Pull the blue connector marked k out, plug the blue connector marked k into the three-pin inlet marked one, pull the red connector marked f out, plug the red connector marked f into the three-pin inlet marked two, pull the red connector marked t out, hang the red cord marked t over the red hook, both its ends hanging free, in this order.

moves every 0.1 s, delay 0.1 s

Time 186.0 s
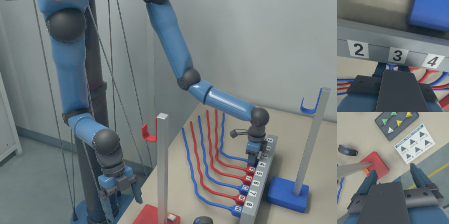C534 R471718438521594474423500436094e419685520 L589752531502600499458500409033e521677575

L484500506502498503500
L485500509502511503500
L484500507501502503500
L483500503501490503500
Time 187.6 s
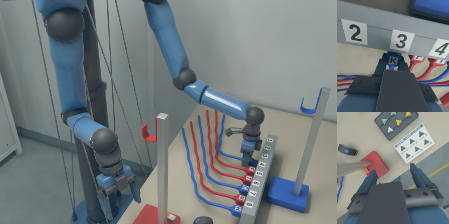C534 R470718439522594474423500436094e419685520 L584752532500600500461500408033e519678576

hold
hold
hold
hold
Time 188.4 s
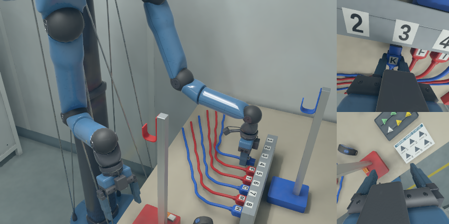C534 R470718439522594474423500436094e419685520 L581751534500600500461500408033e515680578

L513500528
L518500531
L519500533
L518500532
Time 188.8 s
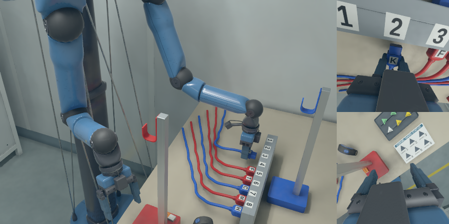C534 R470718439522594474423500436094e419685520 L586751546500600499461499408033e516680582

L514499527
L510499520
L505500511
hold
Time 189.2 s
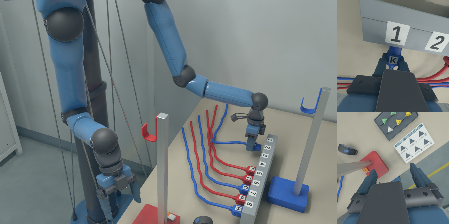C534 R470718439522594474423500436094e419685520 L593751557500600499461499408033e519680585

hold
hold
L502500500500501498500
L504500499500502497500
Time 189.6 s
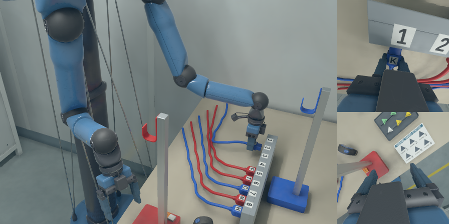C534 R470718439522594474423500436094e419685520 L593751558500600500461500408033e519680586

L506500498
L508500497500501499500
L508500496
L508500496
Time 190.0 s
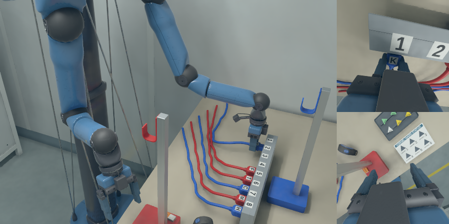C534 R470718439522594474423500436094e419685520 L596752557502600500461500408033e521679585

L506499498
L504499499
hold
hold
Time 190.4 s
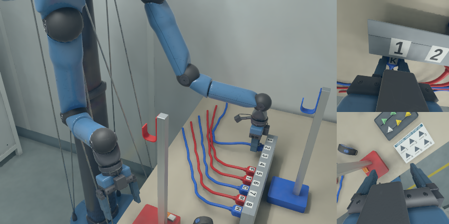C534 R470718439522594474423500436094e419685520 L597752557502600500461500408033e523678584

L510499496
L516499493500500498500
L518499491500496498500
L518499490499494498500
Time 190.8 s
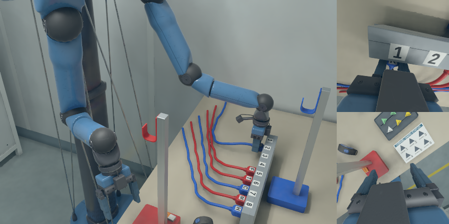C534 R469717439522594474423500436094e419685520 L599752556501600500462501408033e525677583

L520499494499504498500
L520499497499513497500
L519499494499503496500
L517498490499490496500
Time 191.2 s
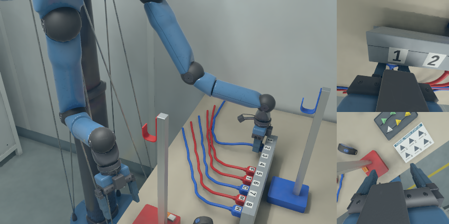C534 R469717439522594474423500436094e418685520 L600752556500600501457500410033e528675582

L518498492498499496500
L520498496498511496500
L519498493499502496500
L517498490499490496500
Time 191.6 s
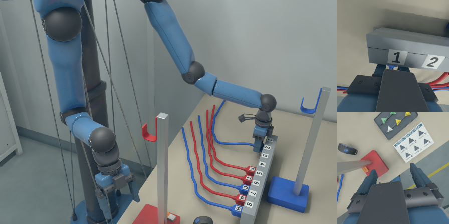C534 R469717439522594474423500436094e419685520 L600752556499600501457500410033e529675582

L518498492498498496500
L520498495498511496500
L519498494499504496500
L518498491499493495500
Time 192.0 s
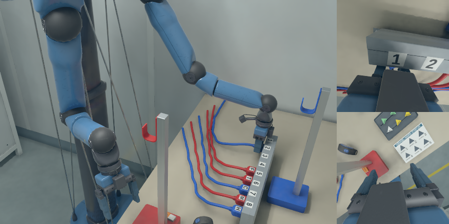C534 R469717439522594474423500436094e419685520 L601752555499600500458500409034e530674582

L518498491499496495500
L517498493498502496500
L512498496
L506498498
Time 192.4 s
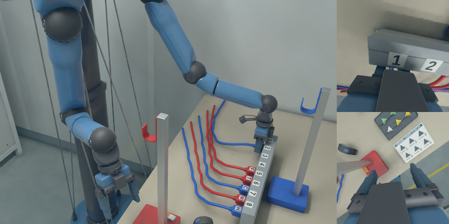C534 R469717439522594474423500436094e419685520 L601752555499600501461500408033e530674581

L501498500
L497498501
L497498501499501497500
hold
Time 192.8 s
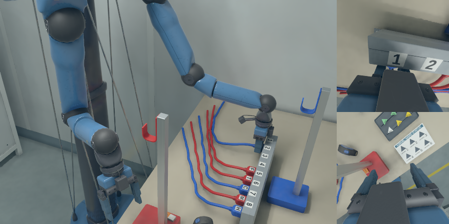C534 R471718438522594474423500436094e419685520 L601752555501600500461500408033e527676583

hold
L499498500500501499513
L500498500
L500498500
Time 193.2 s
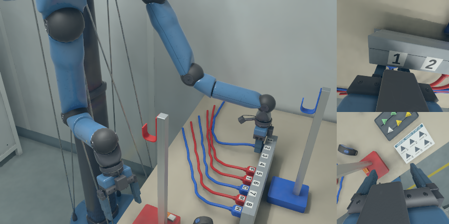C534 R470718439522594474423500436094e419685520 L601752555502600499460500408033e526676583

L500498500
hold
hold
hold
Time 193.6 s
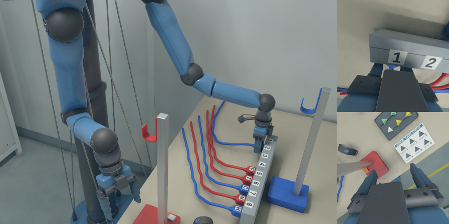C534 R470718439522594474423500436094e419685520 L601751555503600499460500408046e526676583

hold
hold
hold
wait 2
L501501500
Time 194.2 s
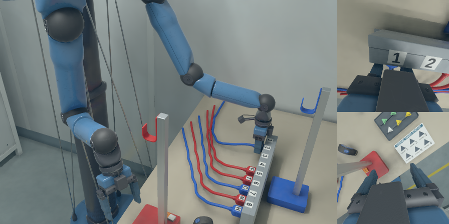C534 R470718439522594474423500436094e419685520 L601752555503600499460501408046e526676583

hold
hold
hold
L498488501
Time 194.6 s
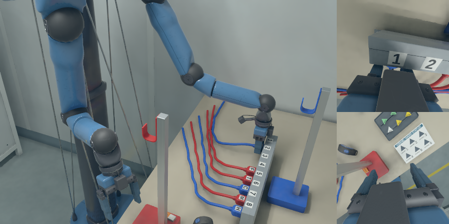C534 R470718439522594474423500436094e419685520 L601752555503600499460500408046e526676583

L496476500
L493471494
L490472486
L485482473500499501500
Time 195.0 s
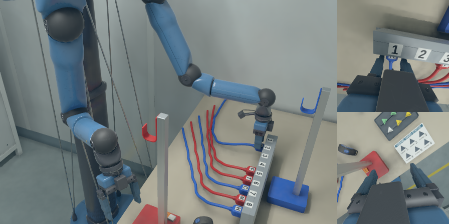C534 R470718439522594474423500436094e419685520 L600743554503600499460500408046e524677583

L481494461
L480499456501500502500
L480500455
L480500456500500501500
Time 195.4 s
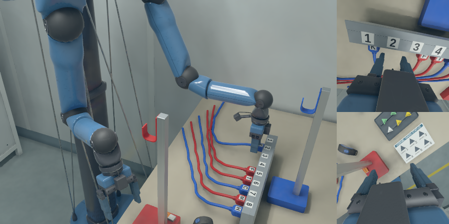C534 R470718439522594474423500436094e419685520 L592739539502600500460501408046e521677578

L480501459
L485506467500500501500
L491514476
L497520487
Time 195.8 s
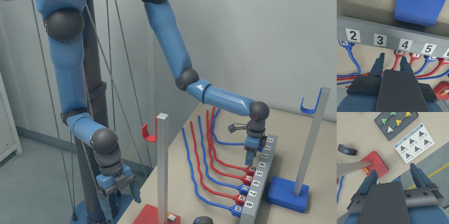C534 R470718439522594474423500436094e419685520 L584740521500600501460501408046e521675570

L501522496
L502520499
L502516500
L501509500
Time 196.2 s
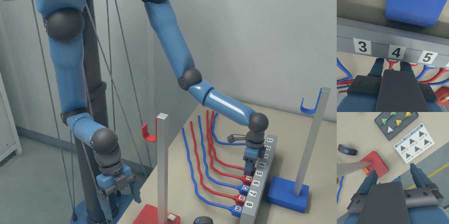C534 R470718439522594474423500436094e419685520 L584749518500600501460501408046e524673567

L500502500
hold
hold
L500499500500499500460
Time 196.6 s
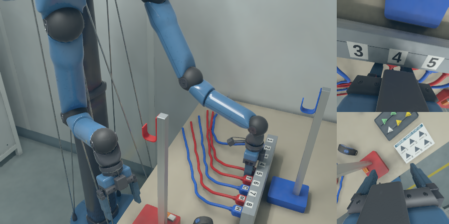C534 R470718439522594474423500436094e419685520 L584752518500600500460500408046e524672567

L500500500500499500460
L500500500500500500460
hold
L500499500500500500465
